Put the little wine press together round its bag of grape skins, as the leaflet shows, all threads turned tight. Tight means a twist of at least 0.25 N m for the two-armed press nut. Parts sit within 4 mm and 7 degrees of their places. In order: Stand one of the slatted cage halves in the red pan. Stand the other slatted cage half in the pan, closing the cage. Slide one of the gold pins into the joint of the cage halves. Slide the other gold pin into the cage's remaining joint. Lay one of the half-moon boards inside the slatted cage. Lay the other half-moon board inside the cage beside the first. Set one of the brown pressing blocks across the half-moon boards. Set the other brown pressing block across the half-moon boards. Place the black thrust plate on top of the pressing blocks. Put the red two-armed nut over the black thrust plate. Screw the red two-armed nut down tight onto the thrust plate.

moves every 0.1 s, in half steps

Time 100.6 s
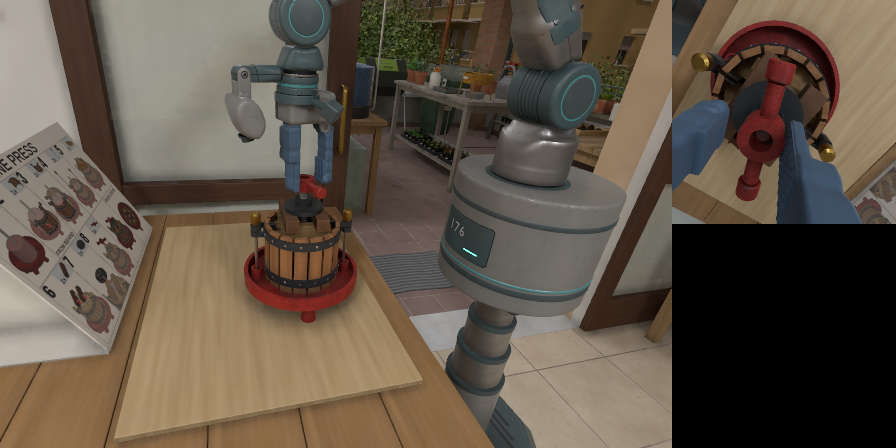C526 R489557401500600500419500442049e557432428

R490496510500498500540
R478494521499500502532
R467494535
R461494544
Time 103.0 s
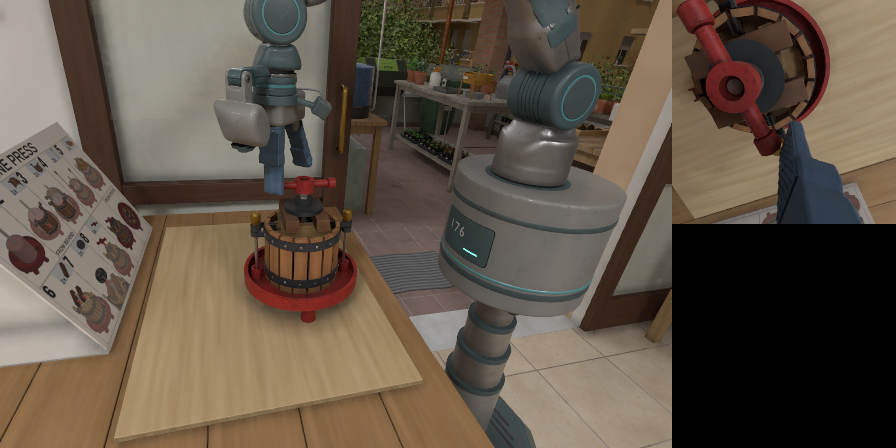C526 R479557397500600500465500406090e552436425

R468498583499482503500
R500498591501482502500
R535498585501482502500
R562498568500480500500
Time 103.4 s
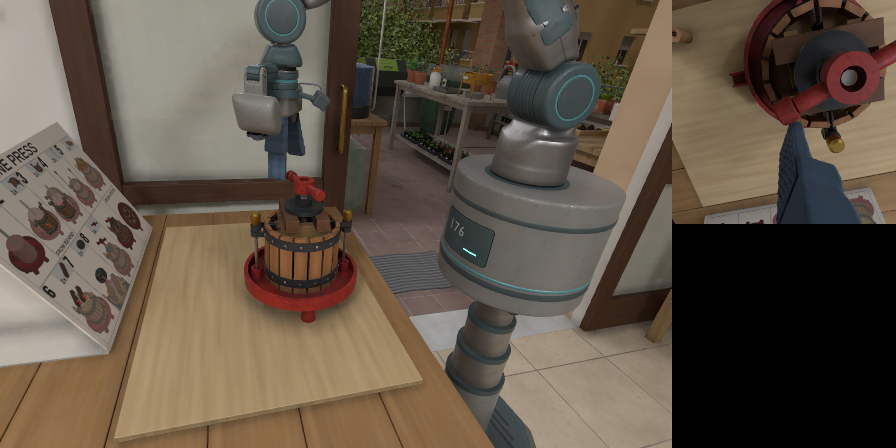C526 R481557416499600499479499402090e552434433

R580498541502480500500
R585498518502482500500
R588500492502482500500
R585500473502482500500
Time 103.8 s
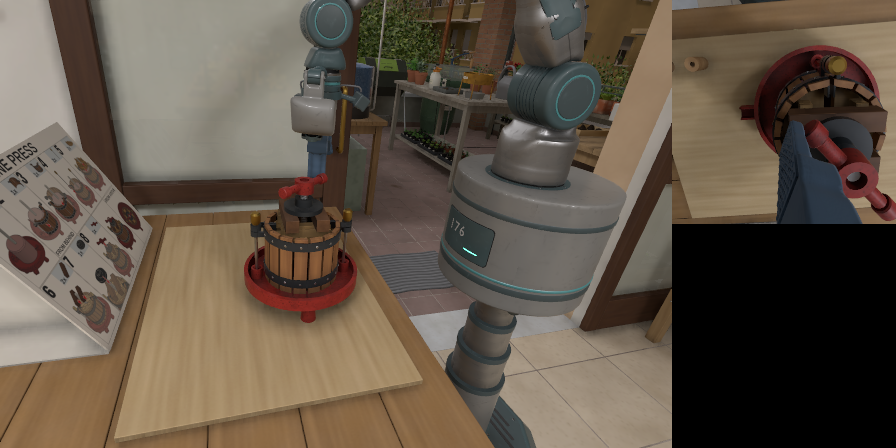C526 R499558418499600500493500400090e563427436

R572498449502482500500
R554498429500482498500
R526498413500480498500
R495500408500480498500
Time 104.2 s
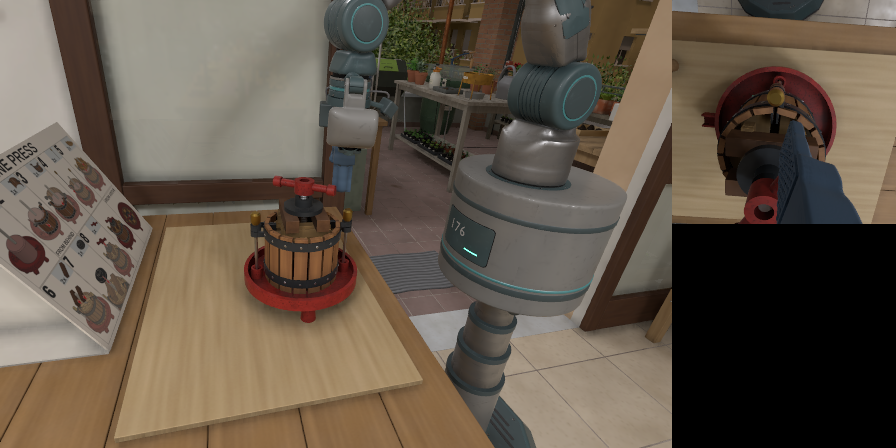C526 R508558402499600501508501400090e569425431

R460500422498482500500
R433500442498482500500
R420498466498482500500
R416498482498480500500
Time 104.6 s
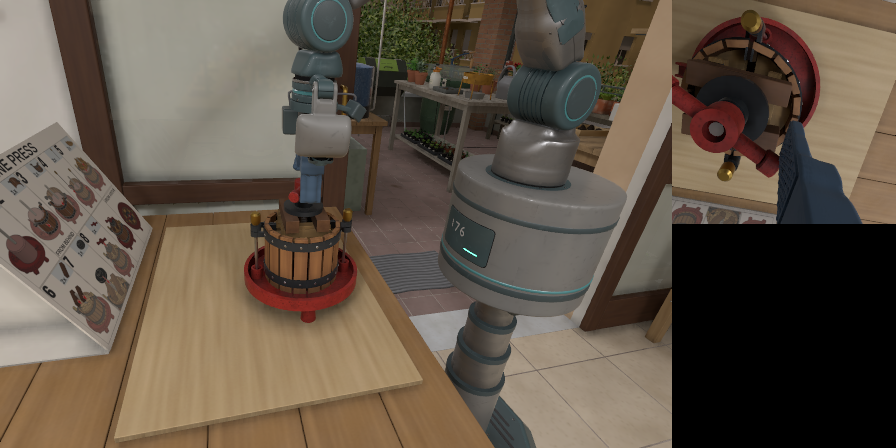C526 R493558391500600500521500402090e560431423

R413498505498480500500
R419498522500482502500
R451498520499490502500
R484496510
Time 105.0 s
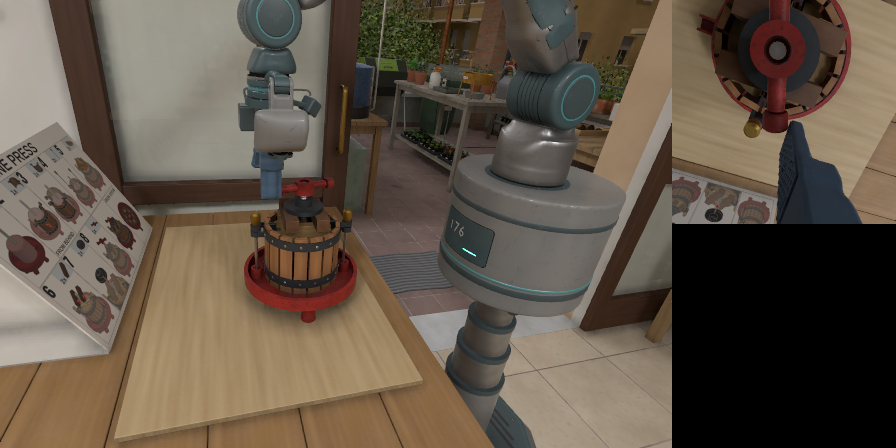C526 R479558393500600500532500405090e551438423

hold
hold
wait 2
R503500499
hold
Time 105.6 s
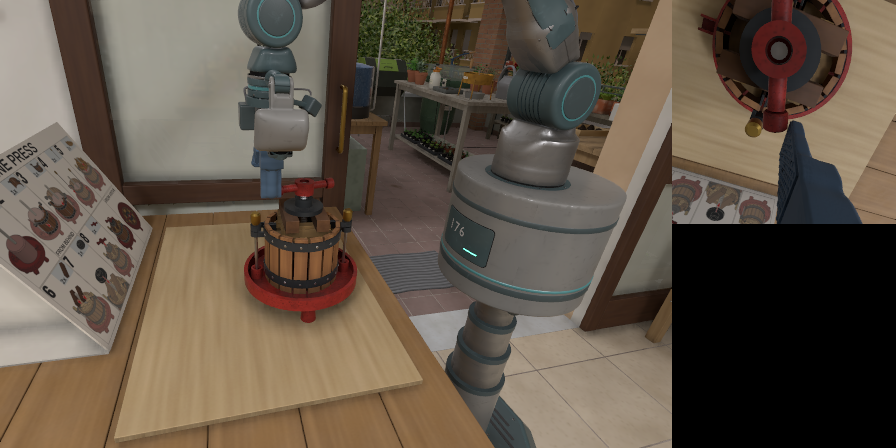C526 R479558393500600500531500405090e551438423

hold
hold
R486498537500492500500
R473498575500484500500
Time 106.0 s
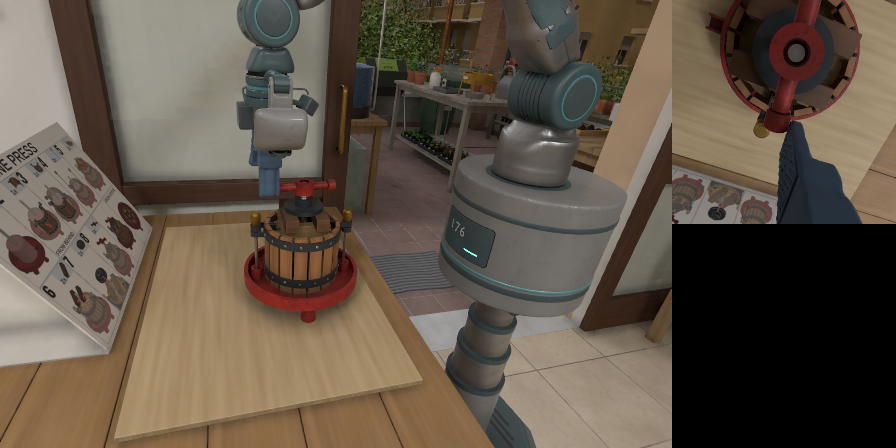C526 R477558398499600500535500406090e550438425

R492500595500482500500
R520498592500482500500
R548496575500480500500
R566498558500480500500
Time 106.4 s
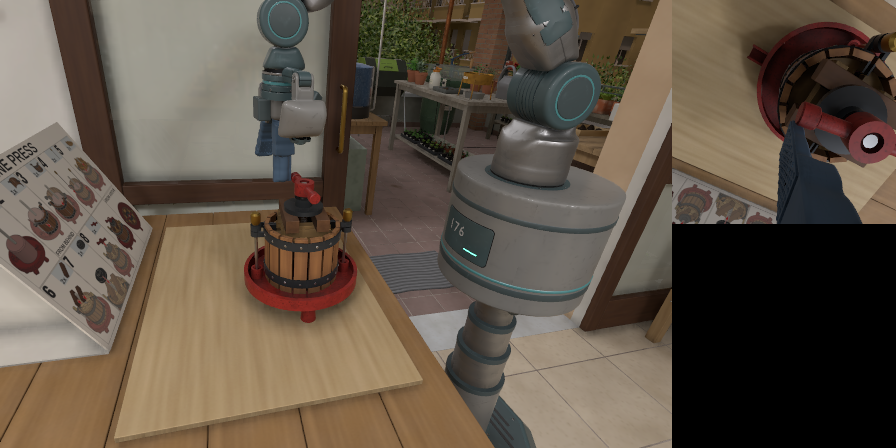C526 R482558416500600499548499413090e552434434

R579500539502482501500
R585498521502482501500
R588498491501480498500
R583498462501480498500
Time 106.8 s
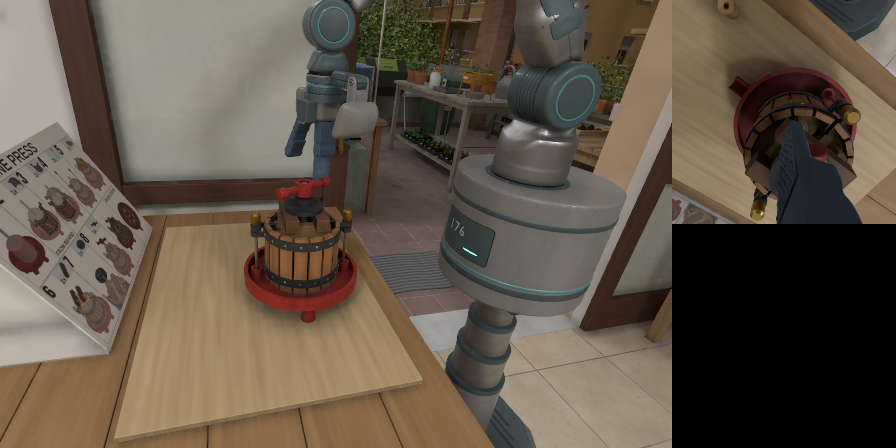C526 R500559418499600500561500420090e563427436

R565500434500482500500
R540500417500482500500
R504500412501482498500
R470498417500482497500
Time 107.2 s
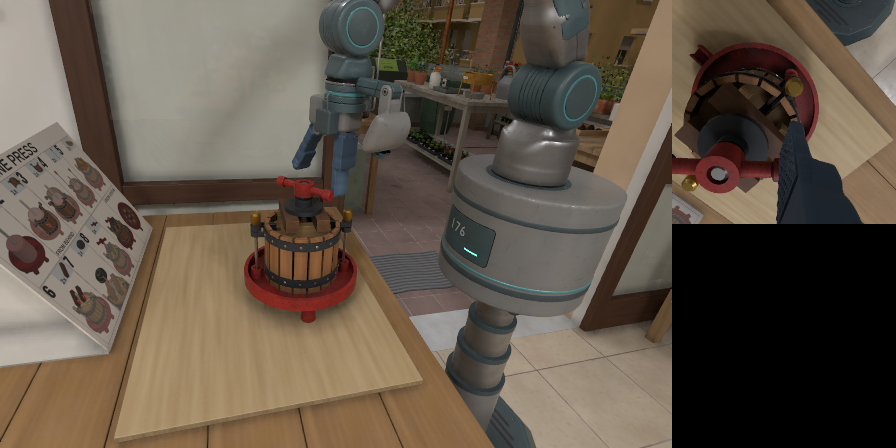C526 R505559400499600501571501429090e567426429

R451498427499480499500
R442498437497480500500
R427498458499482501500
R415498482498482501500
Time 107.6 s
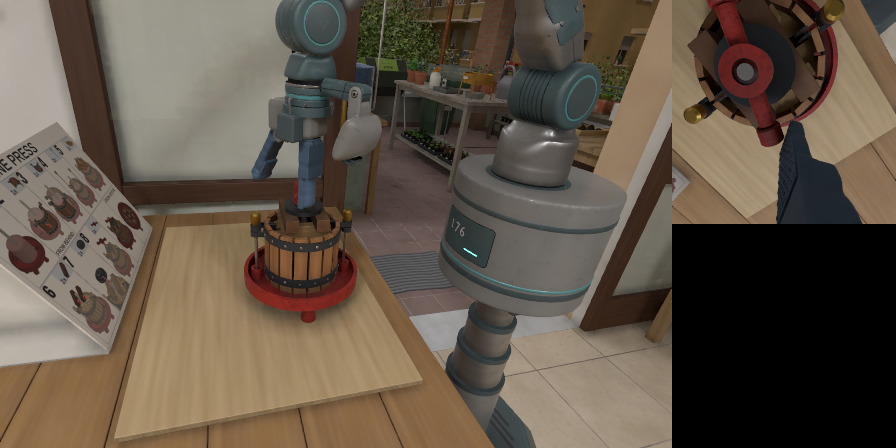C526 R491559388500600500580501440090e558433422

R412498517498482501500
R422500549498482501500
R451498574498480501500
R479498588500480500500
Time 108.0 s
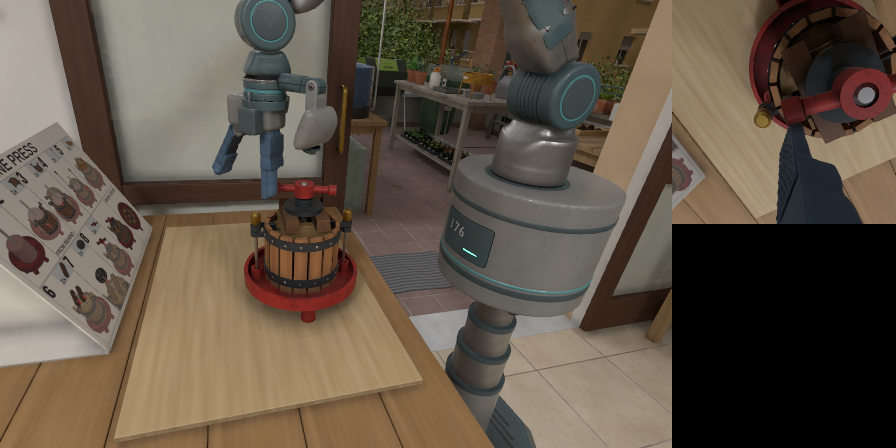C526 R477559399500600499588500453090e549438425

R506498588501482502500
R525498584501482502500
R546498573501482502500
R564498562500482500500
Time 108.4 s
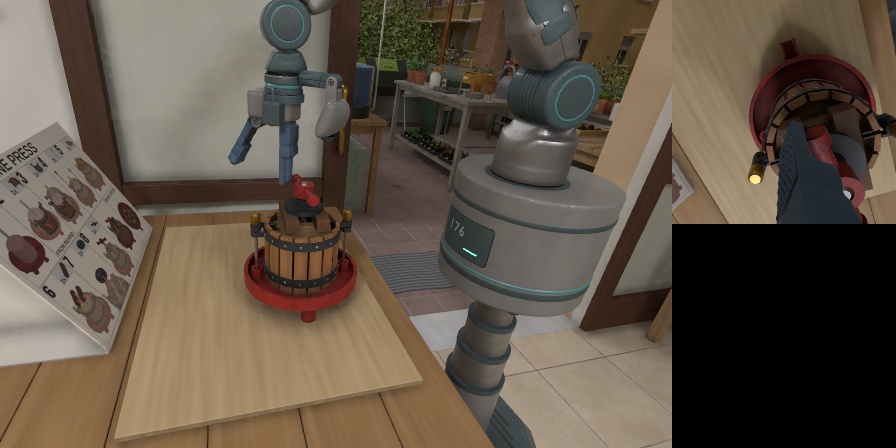C526 R483559417499600499594501466090e552434434

R580498535502482499500
R591498506502482499500
R590500472502480499500
R576500446502480499500
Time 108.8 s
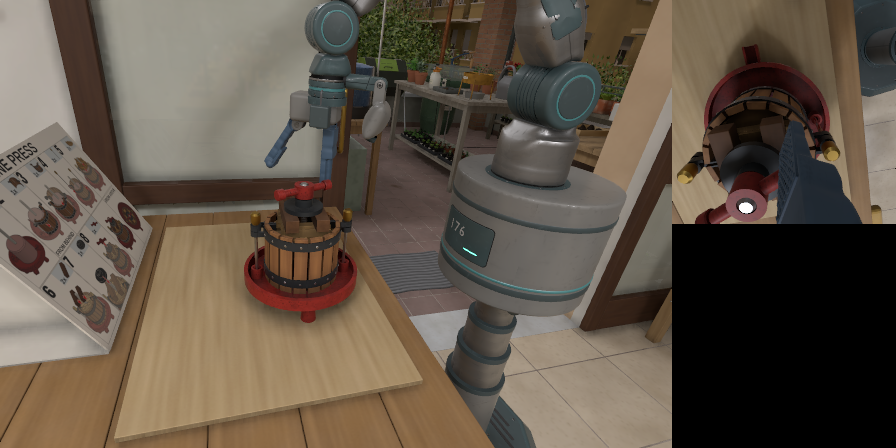C526 R501560416499600500598501480090e563427435

R546500424500482498500
R518498413500482498500
R496498410500482498500
R485498413500482500500
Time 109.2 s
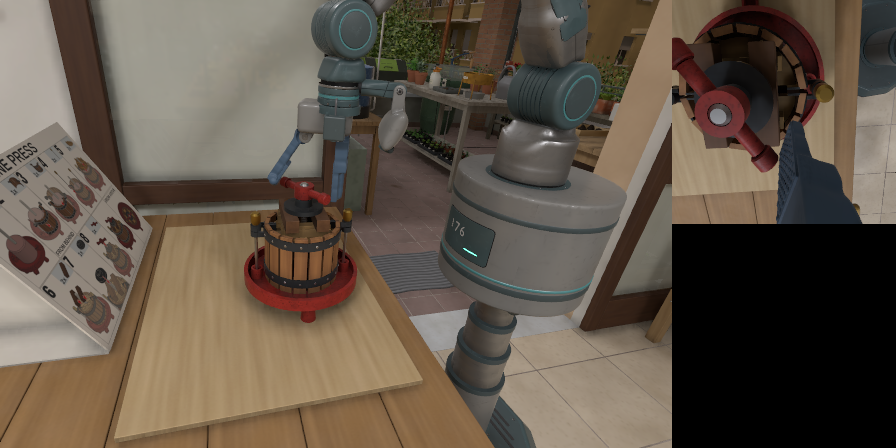C526 R504560397500600500600500493090e565427427

R474498430498484500500
R463498452498486500500
R461498473498490500500
R470498490498494500500
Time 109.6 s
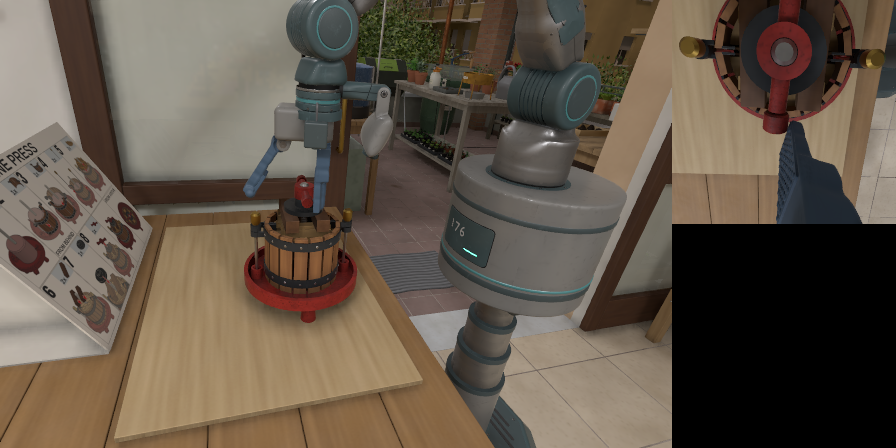C526 R496560387500600500600500503090e560432421

R494498512
R515498534500498500462
R516498554
R508500566
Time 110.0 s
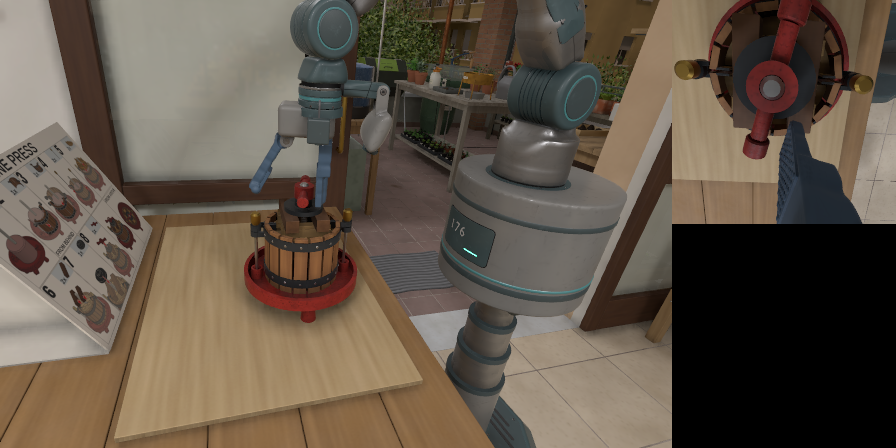C526 R498560396500600500600500504078e560431424

R502502560
R500502544
R499500522
hold
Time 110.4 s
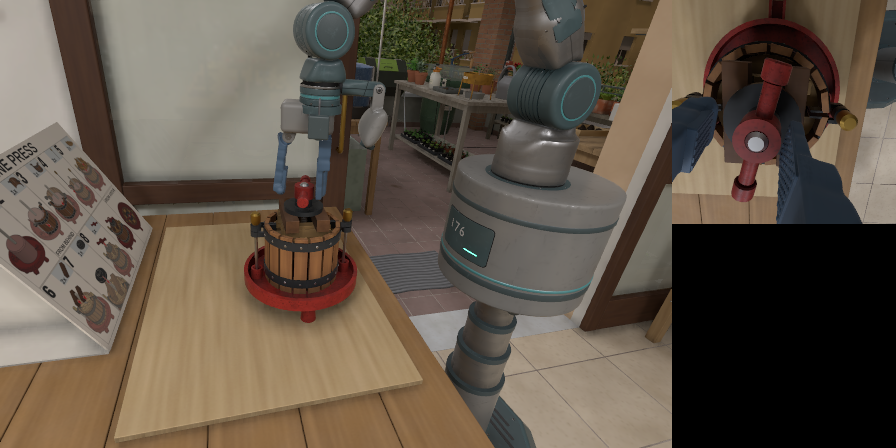C526 R497561404500600500600500504052e560430429

hold
hold
R500498500500500502500
R498496500500500502473
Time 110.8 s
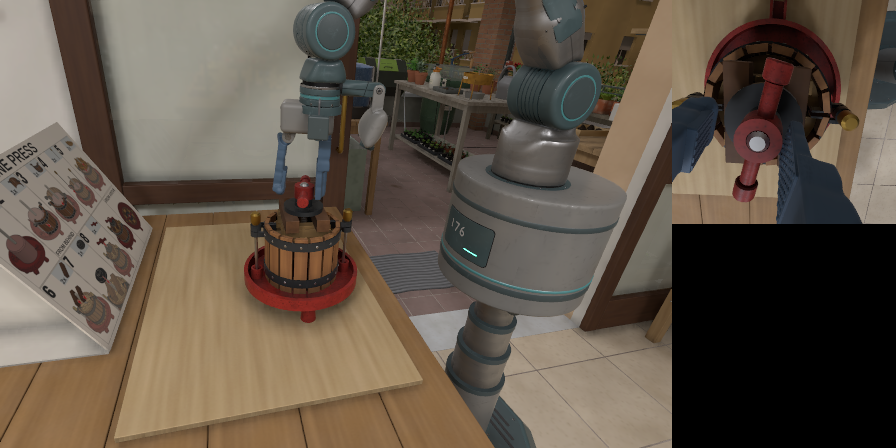C526 R497561403499600500600501504052e560430429

hold
hold
hold
hold
hold
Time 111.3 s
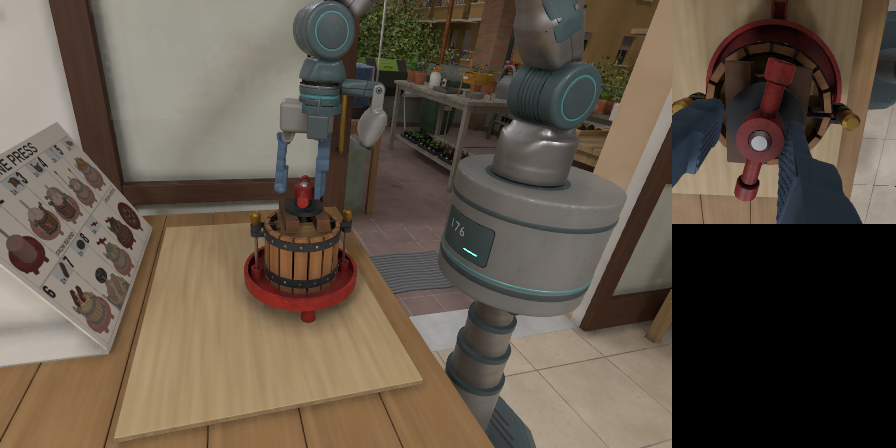C526 R497561403499600500600501504038e560430429

hold
hold
R504498500500504500500
R504498498500528500500
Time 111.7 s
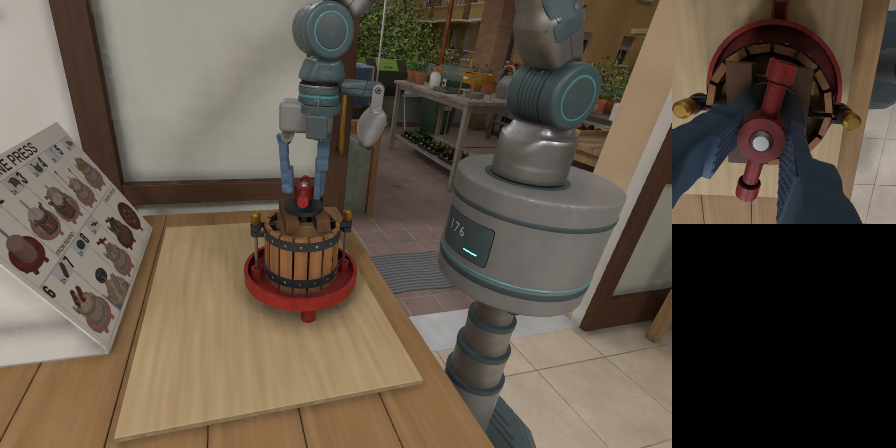C526 R496561403499600500600501503033e560430429

R502498494500552500500
R502498492500570500500
R500498490498578500500
R497498490498580501500
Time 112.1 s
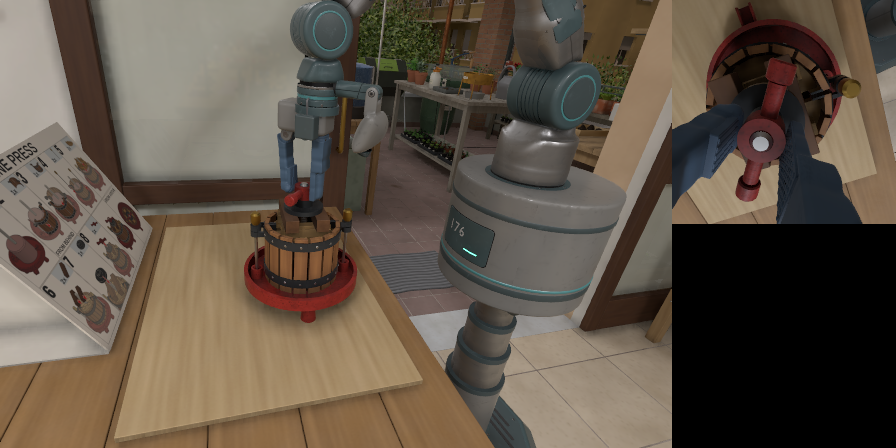C526 R496561401499600500590501457033e560430428

R497498490498580501500
R495498493498580501500
R495498494499580501500
R494498495500582500500
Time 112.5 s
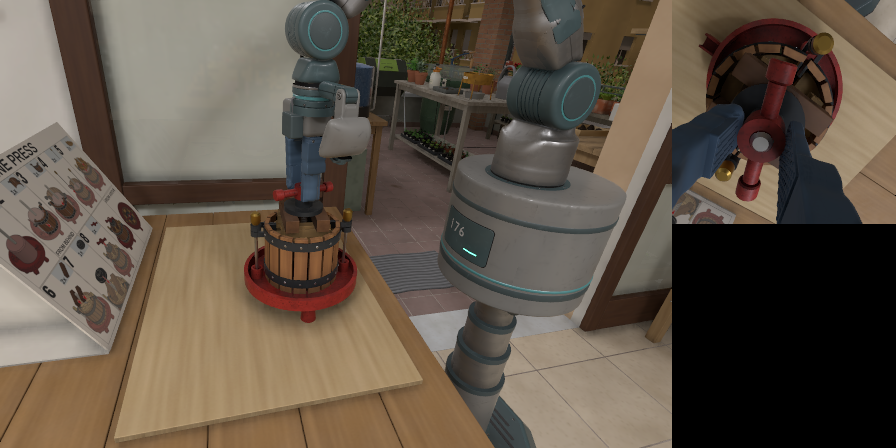C526 R494561400499600500550500414033e559431427

R493498496500582500500
R494498498499574502500
R494498499500566502500
R494498499500554500500
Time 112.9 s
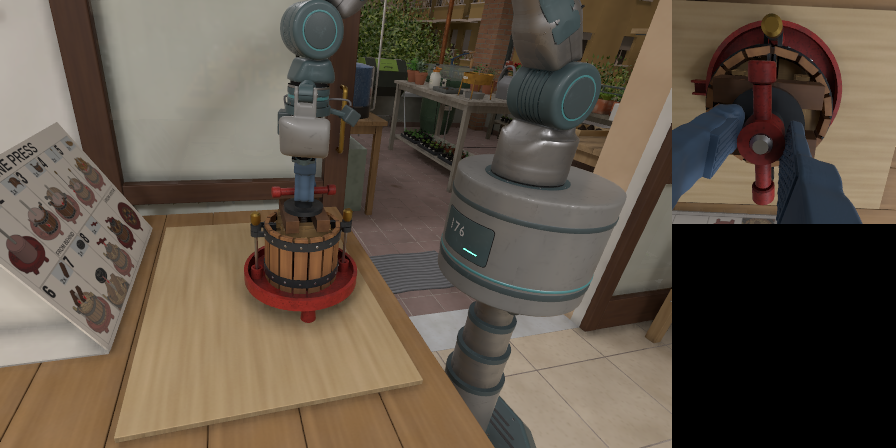C526 R492561399499600500498500400033e557432426

R494498498500542500500
R498498500500526502500
hold
hold
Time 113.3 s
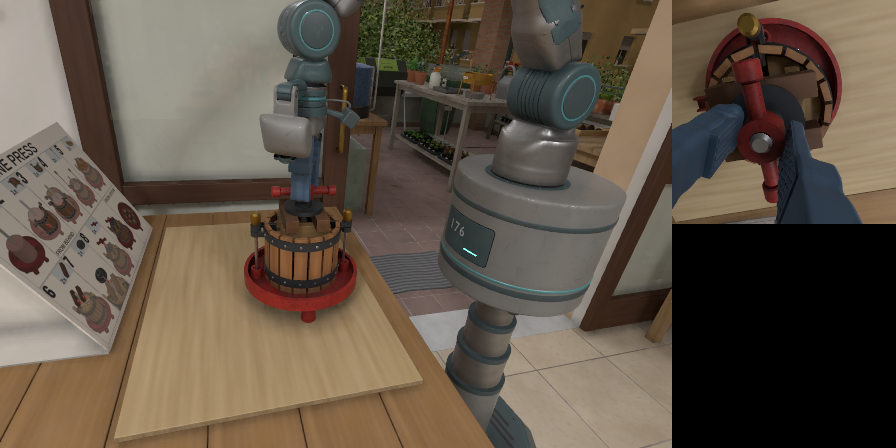C526 R491561399499600500480499402033e557432426

R504498499500502500513
hold
hold
hold
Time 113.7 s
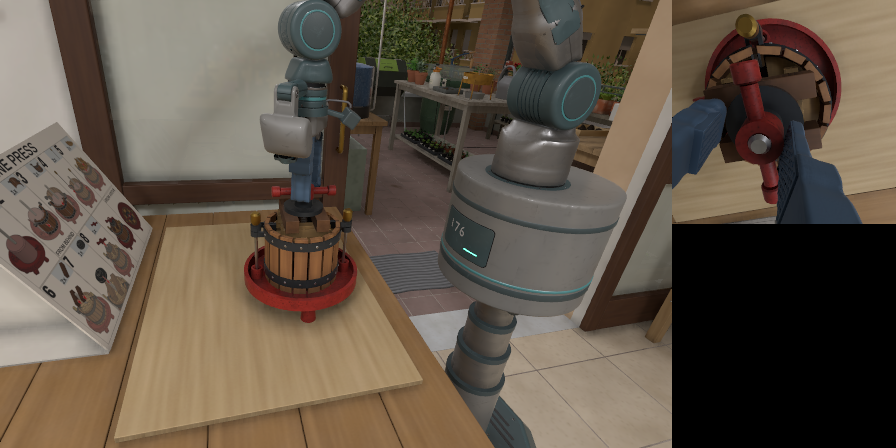C526 R492561399499600500479499402046e557432426

R500494500
R500478498
R501460496
R503438497
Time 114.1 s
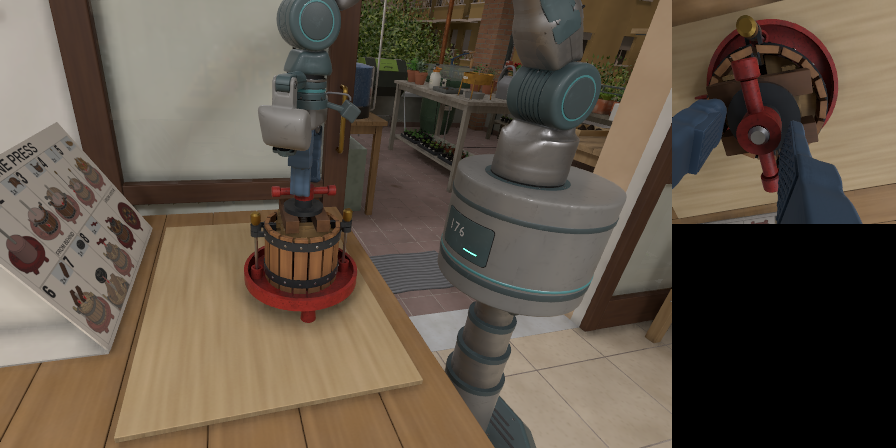C526 R491557398499600500479499402046e559431427

R507424503
R518416508
R534418515
R554426523
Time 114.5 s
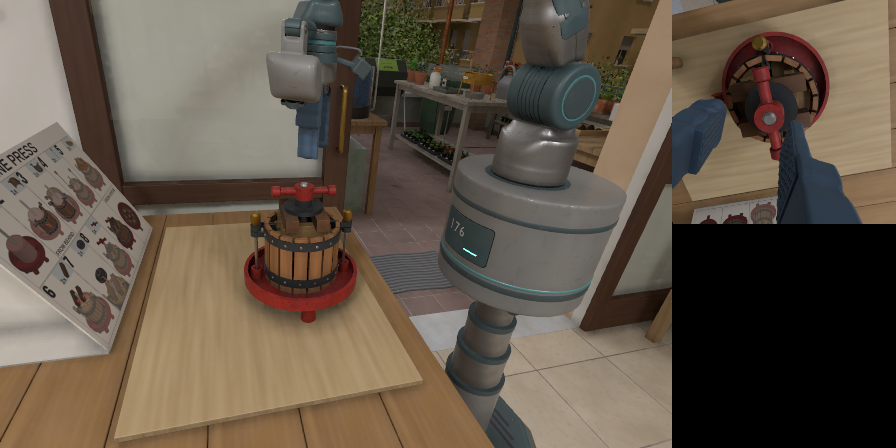C526 R495540400498600499479499402046e570424431

R566438528
R559454524
R543468517
R520484508502500498500
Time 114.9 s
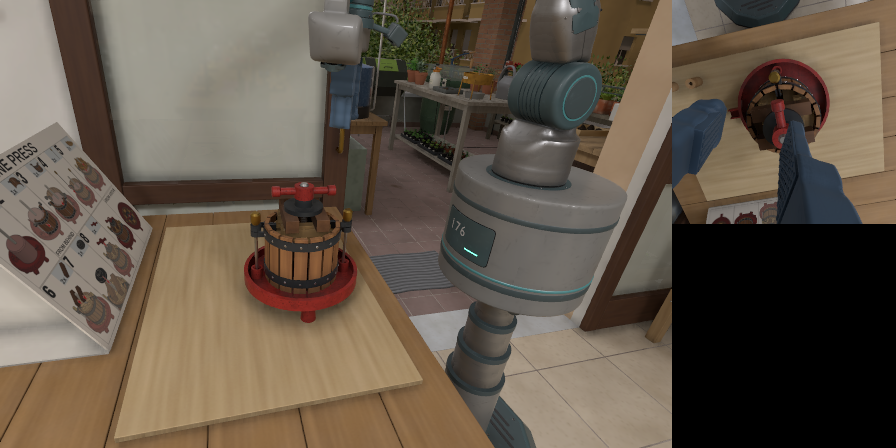C526 R507530405498600499479499402046e583418437

hold
R502500502
hold
hold
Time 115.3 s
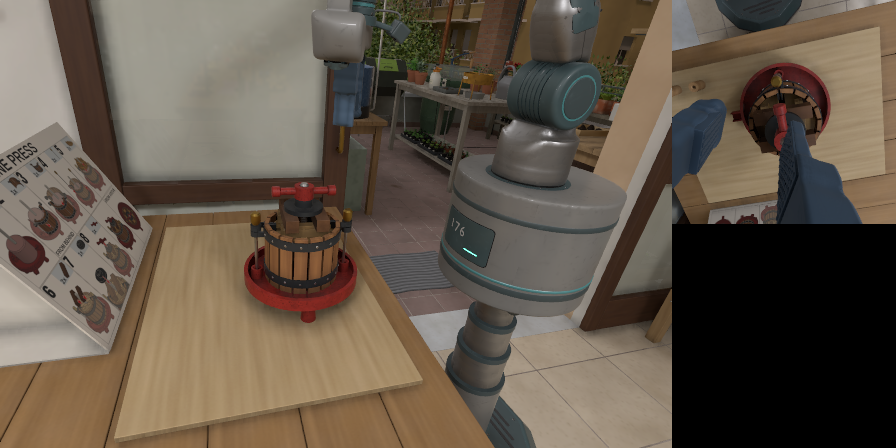C526 R507529405499600500479500402046e584418437

hold
hold
hold
hold
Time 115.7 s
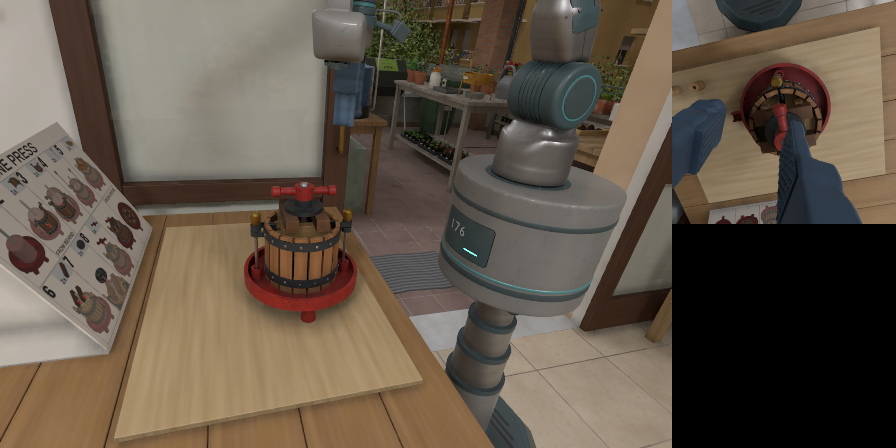C526 R507529405499600500479500402046e584418437

hold
hold
hold
hold
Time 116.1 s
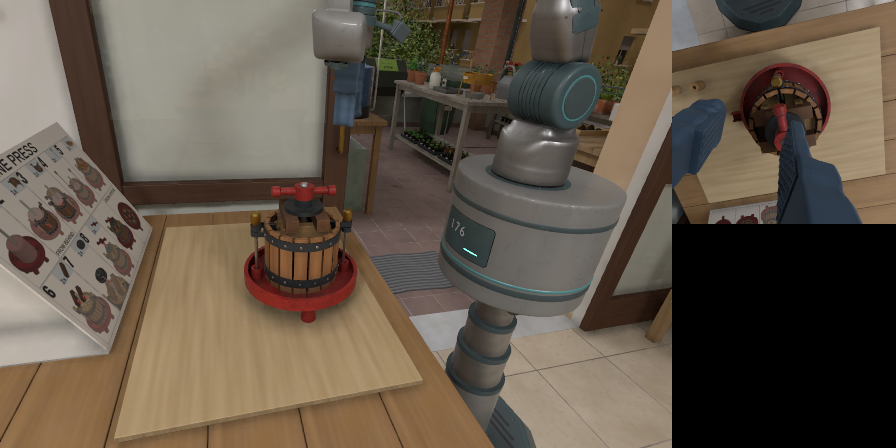C526 R507529405499600500479500402046e584418437

done
